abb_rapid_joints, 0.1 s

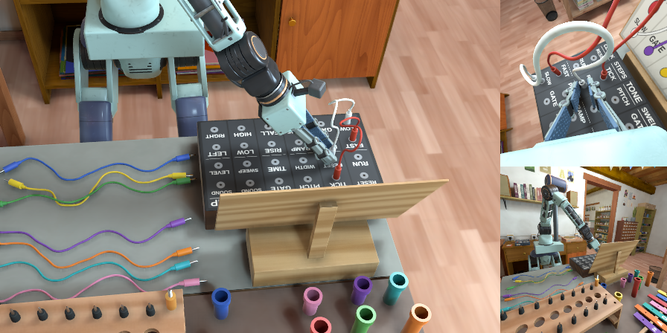R joints 3 36 39 114 36 16 -88, 448 385 90, 10 61 -78, 99 -16 0, 20. Torso joints 263. Base. Camera 1192 105 933, -64 11 -76, 11 99 5
MoveAbsJ [2.6,36.3,38.5,113.7,36.0,15.7,-88.3], vmax, fine, tool0;
g_MoveTo 20.4;
Set_torso [262.9];
Set_base [0.0,0.0,0.0];

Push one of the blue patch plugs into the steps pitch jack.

MoveAbsJ [3.0,34.7,38.4,114.2,36.2,17.0,-87.4], vmax, fine, tool0;
Set_base [-0.2,-0.2,0.0];
